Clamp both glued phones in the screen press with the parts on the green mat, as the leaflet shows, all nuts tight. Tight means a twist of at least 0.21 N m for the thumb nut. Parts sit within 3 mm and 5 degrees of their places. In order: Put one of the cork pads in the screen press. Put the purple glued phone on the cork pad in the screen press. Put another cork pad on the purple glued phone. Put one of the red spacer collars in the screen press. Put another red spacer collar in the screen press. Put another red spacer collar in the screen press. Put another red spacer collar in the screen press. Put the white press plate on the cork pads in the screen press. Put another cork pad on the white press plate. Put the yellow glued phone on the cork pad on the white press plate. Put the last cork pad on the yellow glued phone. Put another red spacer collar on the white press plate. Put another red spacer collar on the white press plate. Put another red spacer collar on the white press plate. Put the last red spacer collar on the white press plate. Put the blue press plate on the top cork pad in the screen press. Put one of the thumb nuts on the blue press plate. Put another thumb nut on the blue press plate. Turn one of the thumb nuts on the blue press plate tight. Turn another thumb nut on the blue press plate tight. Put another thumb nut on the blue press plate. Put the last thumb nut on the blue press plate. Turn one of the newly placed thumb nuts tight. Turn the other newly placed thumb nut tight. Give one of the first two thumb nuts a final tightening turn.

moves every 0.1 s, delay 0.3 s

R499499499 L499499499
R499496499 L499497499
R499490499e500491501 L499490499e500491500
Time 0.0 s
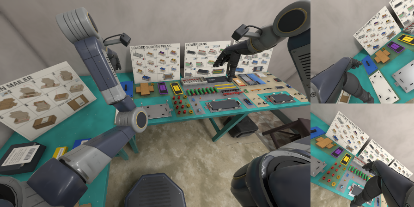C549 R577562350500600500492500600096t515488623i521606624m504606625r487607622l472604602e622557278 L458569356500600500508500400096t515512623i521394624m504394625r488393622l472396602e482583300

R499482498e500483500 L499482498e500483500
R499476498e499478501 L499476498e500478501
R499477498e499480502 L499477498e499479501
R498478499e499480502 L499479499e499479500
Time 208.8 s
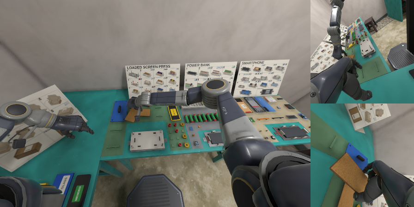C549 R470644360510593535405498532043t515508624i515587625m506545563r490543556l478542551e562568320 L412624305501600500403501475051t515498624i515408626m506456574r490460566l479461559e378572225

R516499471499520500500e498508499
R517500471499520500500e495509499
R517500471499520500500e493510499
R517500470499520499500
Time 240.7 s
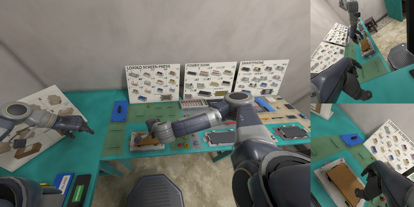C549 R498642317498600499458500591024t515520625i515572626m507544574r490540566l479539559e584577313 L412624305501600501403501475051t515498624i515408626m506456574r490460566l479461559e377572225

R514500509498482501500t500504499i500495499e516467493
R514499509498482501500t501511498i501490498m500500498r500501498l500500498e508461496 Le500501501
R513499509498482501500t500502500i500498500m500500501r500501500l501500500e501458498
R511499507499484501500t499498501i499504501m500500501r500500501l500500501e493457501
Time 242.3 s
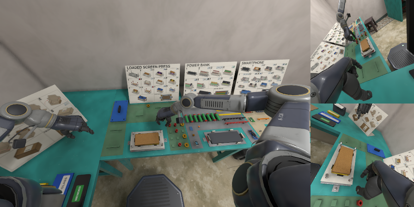C549 R516642331501599488403503524016t515525624i515568625m506544574r490540566l478539560e606559302 L412624305501600501403501474051t515498624i515408626m506456574r490460566l479461559e377572225

R513502509498481501500
R512504508498481501500e486510510
R512509508499482500500e485506511
R512515508499483500500
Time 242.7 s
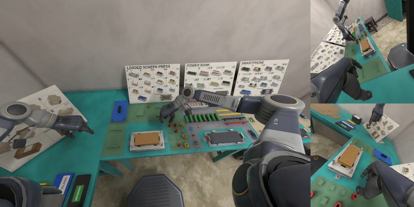C549 R522642335502599486400502495016t515525624i515568625m506544574r490540566l478539560e605569301 L412624305500600501403501475051t515498624i515408626m506456574r490460566l479461559e377572225

R510516506499486500500
R507513504499491500500
R504509502500495500500
R503505501500497500500
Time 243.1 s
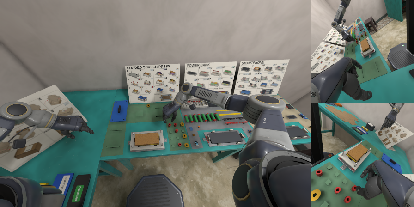C549 R527647339505599484405500468016t515525624i515568625m506544574r490540566l478539560e599573305 L412624305500600501403501475051t515498624i515408626m506456574r490460566l479461559e377572225

R502502500
hold
hold
hold
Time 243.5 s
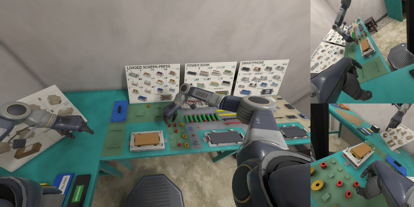C549 R529651340506598484408500461016t515525624i515568625m506544574r490540566l478539560e596576307 L412624305500600501403501475051t515498624i515408626m506456574r490460566l479461559e377572225

hold
R500508498
R500516497
R501517497
R501515499t500503500i500496500e495505501
R501511499t500504500i500495500
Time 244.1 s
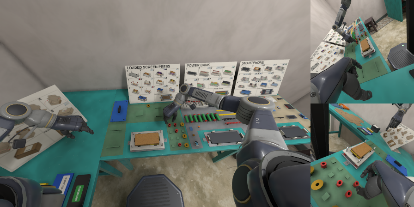C549 R529652340506598484408500461016t515525624i515568625m506544574r490540566l478539560e595577307 L412624305500600501403501475051t515498624i515408626m506456574r490460566l479461559e377572225

R501506499t500504500i500495500
R501503499t500504500i500495500
hold
Rt500503500
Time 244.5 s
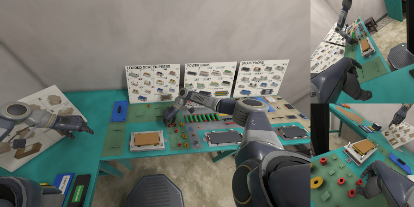C549 R529659339506598484408500461013t515527624i515566626m506544574r490540566l478539560e593581307 L412624305500600501403501475051t515498624i515408626m506456574r490460566l479461559e377572225

Rt500499500i500498499
Rt500504499i501494498m500500499r500500499l501500499
Rt501508498i502490497m500500497r500500497l501500497
R500498499t501511497i502490497
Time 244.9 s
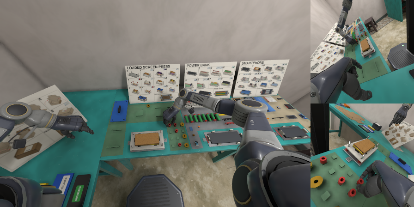C549 R529660339506598484408500461007t515531624i515561626m506544574r490540566l478539560e593581307 L412624305500600501403501475051t515498624i515408626m506456574r490460566l479461559e377572225

R500489499t501511497m500500497r500500497l501500497
R498479498m500500497r500500497l501500497
R493472496m500500497r500500497
R487470495m500500497r500500497l500500498e501484504
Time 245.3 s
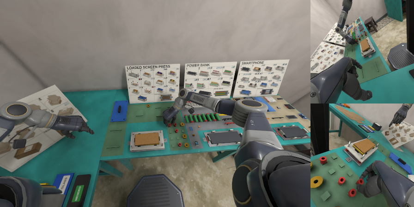C549 R529660339506598484408500461005t515531624i516558625m506544572r490540564l479539557e593581307 L412624305500600501403501475051t515498624i515408626m506456574r490460566l479461559e377572225

R486477495m500500497r500500497l500500498e497487506
R486485495e496491505
R480487492m500500497r499501498l500501498
R471487489
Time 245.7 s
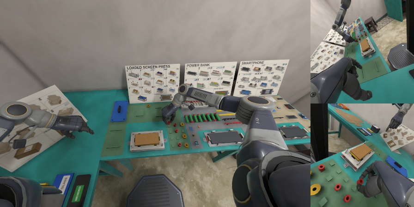C549 R525649338506599484408500461005t515532624i516559625m506544569r491540561l479539554e595575307 L412624305500600501403501475051t515498624i515408626m506456574r490460566l479461559e377572225

R461491487m500500497r500501498e481496511
R455496484e474497514
R452499483t502510497m500501498r500501499l500501499e470499514
R451499483
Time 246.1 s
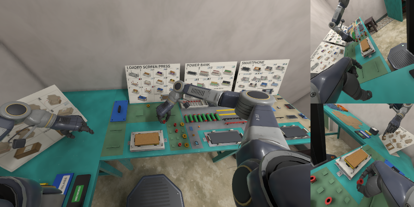C549 R515642335507598484408500461005t515532624i516559625m506544565r490540558l479540552e592572310 L412624305500600500403501475051t515498624i515408626m506456574r490460566l479461559e377572225

R452499484
R453500484r499502499e464502510
R455499484e464501508
R459499485e465500506
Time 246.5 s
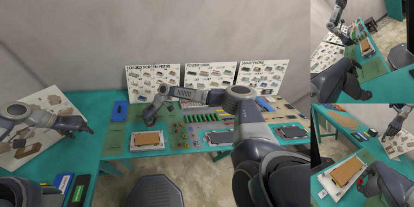C549 R494641328507598484408500461005t516532624i516559625m506545563r490541557l478541551e580571316 L412624305500600501403501475051t515498624i515408626m506456574r490460566l479461559e378572225

R469502488
R481504493
R492504496
R498504499
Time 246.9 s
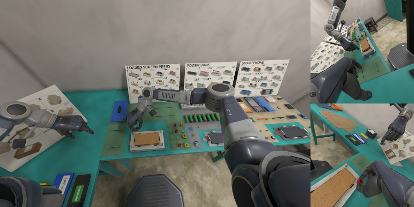C549 R474641322507598484408500461005t516532624i516559625m506545563r490543556l478541551e564572319 L412624305500600501403501475051t515498624i515408626m506456574r490460566l479461559e378572225

R501502499
R501500499
hold
hold
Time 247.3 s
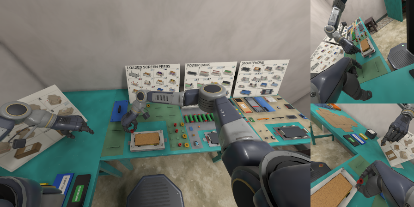C549 R468643320507598484408500461005t516532624i516559625m506545563r490543556l478541551e559573319 L412624305500600501403501475051t515498624i515408626m506456574r490460566l479461559e378572225

hold
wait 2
R501506500
R501512501
R501517500
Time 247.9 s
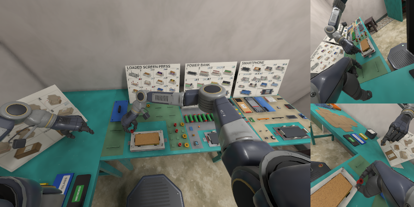C549 R468643320506598484408500461005t516532624i516559625m506545563r490543556l478541551e559573319 L412624305501600501403501475051t515498624i515408626m506456574r490460566l479461559e378572225

R502519500501499500500t500507498i500493498
R502514499t500503499i500498499
R501508499t500499500i500501500e496501500
Rt500498500i500502500e497499500
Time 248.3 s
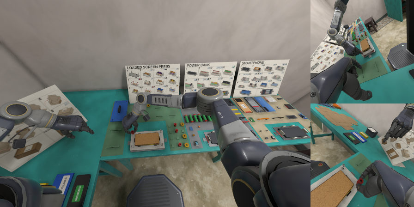C549 R468649321506599484408500461005t516532624i516559625m506545563r490543556l478541551e558577319 L412624305501600501403501475051t515498624i515408626m506456574r490460566l479461559e378572225

Rt500497500i500503500
Rt500496500i500504500
Rt500496500i500506500m500499505r500498504l500500503
Ri499505500m500499504r500499504l500499503
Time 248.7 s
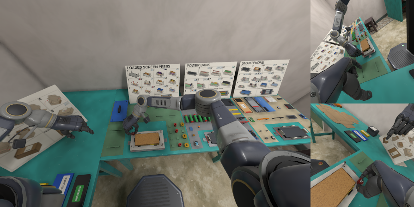C549 R468653321507599485408500461008t516530624i516561625m506545563r490543556l478541551e557579318 L412624305500600501403501475051t515498624i515408626m506456574r490460566l479461559e378572225

R501498499t499499500m500499507r500498507l501498506
R501490499m500500503
R503481499500501500500t499499500i500501500m500500502r500500504l500500503
R511476497500504500500m500500502r500500502l500500502
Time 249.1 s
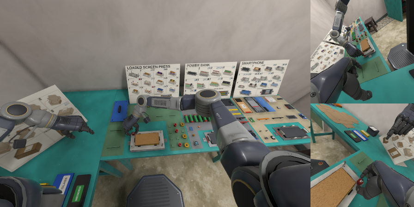C549 R468653321507599485408500461015t516526624i516567625m506544567r490541559l478541554e557579318 L412624305501600501403501475051t515498624i515408626m506456574r490460566l479461559e378572225

R521476495500508500500r500500502l500500502e530482501
R534484493500512500500m500500502e542483497
R544494491499516500500t500499501m500500502r500500501e551486491
R549499490499518500500m500500502e555485485
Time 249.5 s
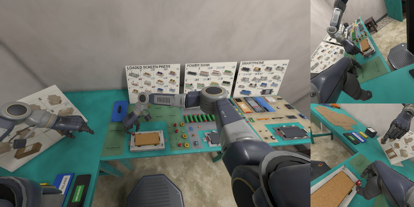C549 R472645320506599485406500465016t515525624i515569625m506544570r490541564l478540558e561575319 L412624305501600501403501475051t515498624i515408626m506456574r490460566l479461559e378572225

R552500490500518500500m500500502e555486479
R552500489500519500500m500500502e553483474
R552500488500519500500e548482470
R552499489500519500500e546480466
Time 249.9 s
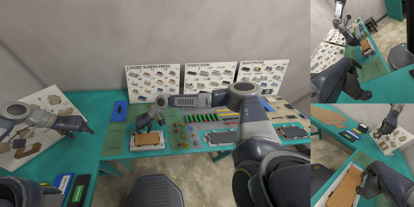C549 R490642317502599483401500489017t515524625i515569625m507544572r490540566l478539559e583567315 L412624305501600501403501475051t515498624i515408626m506456574r490460566l479461559e378572225

R552500489499519500500e541480462
R552501489499519500500e539481457
R551504489500518500500e533485455
R546510491500517500500
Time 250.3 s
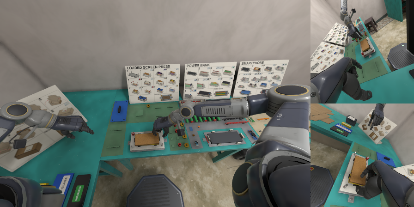C549 R513642312496599484402500519017t515524625i515569625m507543574r490540566l478539559e606559302 L412624305501600501403501474051t515498624i515408626m506456574r490460566l479461559e377573225

R539516492500514499500
R528516494500510499500
R519514496500507500500
R511509498500504500500
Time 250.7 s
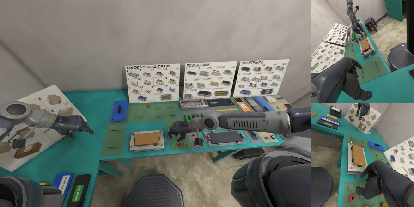C549 R534645308491598485411499545017t515524625i515569625m507543574r490540566l478539559e621552282 L412623305501600501403501475051t515498624i515408626m506456574r490460566l479461559e377572226

R505504499
R502502498
hold
hold
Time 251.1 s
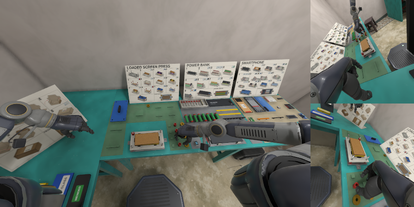C549 R541650307490599486415499553017t515524625i515569625m507543574r490540566l478539559e625555273 L412624305500600501403501475051t515498624i515408626m506456574r490460566l479461559e377572226

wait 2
R501507499
R500515498
R500517498500501500500e500519499 Le500500500
R500515498t500505500i500497500e502522493
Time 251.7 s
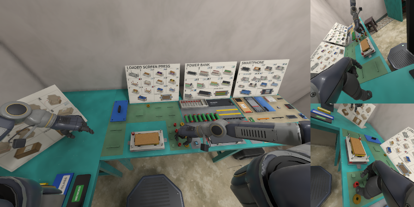C549 R542651306491599486415500553017t515524625i515569625m507543574r490540566l478539559e625555273 L412624305500600501403501475051t515498624i515408626m506456574r490460566l479461559e377572226

R501511499t500506500i500496500e501519493
R501506499t500506500e501514493
R500502499t500505500i500496500
Ri500496500
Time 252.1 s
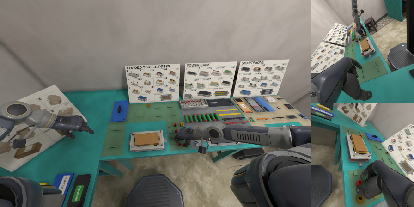C549 R541658306490598486415500553016t515525625i515568625m507543574r490540566l478539559e625563272 L412624305500600501403501475051t515498624i515408626m506456574r490460566l479461559e377572226

Ri500496500
Rt500504499
Rt501508497i501494498m500500498r500500499l501500499
Rt501512496i501490497m500500497r500500497l501500497
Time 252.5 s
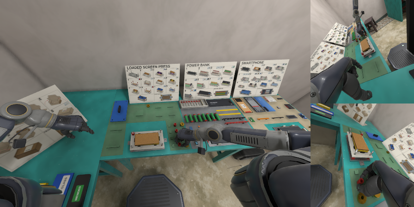C549 R541660306490599486415500553006t515532625i516563625m507543574r490540566l478539559e626566270 L412624305500600501403501475051t515498624i515408626m506456574r490460566l479461559e377572226

R500498499m500500497
R498488499m500500497r500500497
R494476499500499500500m500500497r500500497l501500498
R483468498500498500500m500500497l501500498
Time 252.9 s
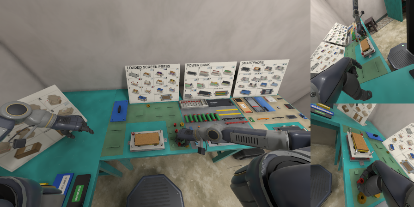C549 R541660306491599486415500553003t516534624i516562625m507544572r490541564l479539558e626566270 L412624305500600501403501475051t515498624i515408626m506456574r490460566l479461559e377572226

R472465496500497500500m500500497r500500497l500500498
R471472496i502490496m500500497l500500498e490486523
R476482497500498500500m500500497r500501497l500500498e491493520
R479490497
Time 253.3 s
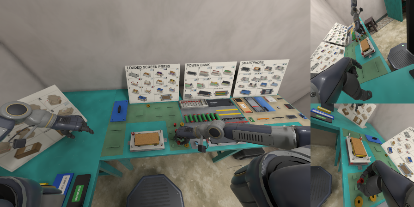C549 R538650306491599486415500552003t516535624i515562625m507544569r490540561l479540555e625560273 L412624305500600501403501475051t515498624i515408626m506456574r490460566l479461559e377572226

R476495496499498501500i501490497m500500497r500501498l500501498
R465498495500497501500
R454500495500496500500
R448500495500496500500m500501499r500501499l500501499
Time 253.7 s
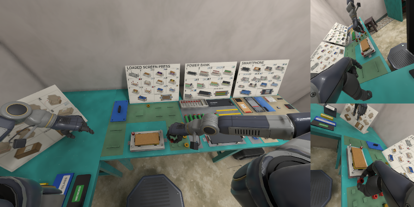C549 R527642305492599485413500549003t516535624i516561624m507544565r490541558l479540553e622557281 L412624305500600500403501475051t515498624i515408626m506456574r490460566l479461559e377572226

R445500494500496500500
R445499493500495500500e451525538
R446499493501495500500e448517535
R448499494501496501500e447514528
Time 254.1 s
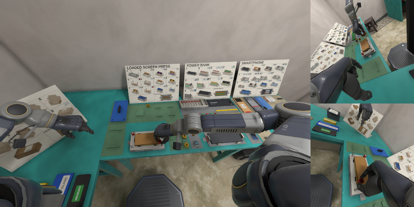C549 R507641303492598484410500544003t516535624i515562625m507544563r490541557l478541551e611571295 L412624305500600501403500475051t515498624i515408626m506456574r490460566l479461559e377572226

R451500494500496501500
R462501496500497501500
R476503497501498501500
R489504498
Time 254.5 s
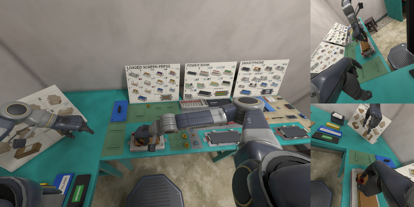C549 R483641300494598484408500538004t516535624i515562625m507545562r490542556l478541551e588580310 L412624305500600500403501475051t515498624i515408626m506456574r490460566l479461559e378572225

R498504499
R501503499
hold
hold
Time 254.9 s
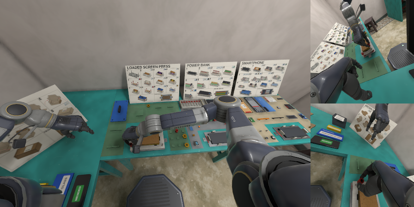C549 R471643299494599484406500535004t516535624i515562625m507545562r490542556l478541551e576583314 L412624305501600501403501475051t515498624i515408626m506456574r490460566l479461559e378572225

hold
hold
hold
hold
R502506500
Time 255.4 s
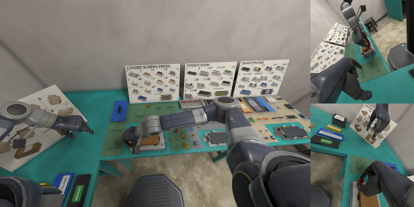C549 R471643299494598484406500535004t516535624i515562625m507545562r490542556l478541551e576584314 L412624305501600501403501475051t515498624i515408626m506456574r490460566l479461559e378572225

R502513500t500509497r499501499
R501517500
R501518499t499507498i501492498r500501500
R501513499t500502499i500497499r501500500e499503499
R501507499t500499500i500501500e499500500
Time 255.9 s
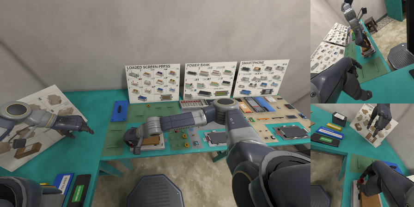C549 R471647300494599484406499535004t515535624i515561625m507545562r490543556l478541551e576586313 L412624305501600501403501475051t515498624i515408626m506456574r490460566l479461559e378572226

R501503499t501498500i500502500r500499500
Rt501497500i500503500
Rt500496500i500504500
Rt500495500m500499502r500500502l500499501
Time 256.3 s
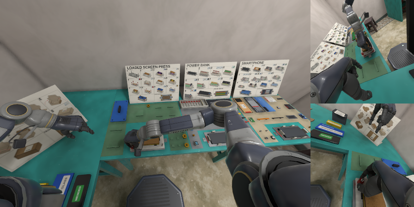C549 R471653299494598484406500535006t515533624i515563625m507545562r491543556l478541551e575588312 L412624305500600501403501475051t515498624i515408626m506456574r490460566l479461559e378572225

R501498499t500496500m500499506r500499504
R501491500t500497500m500498507l501498505
R503483500i500501500m499499507r500499506l501499504
R510478503500499500500m499500503
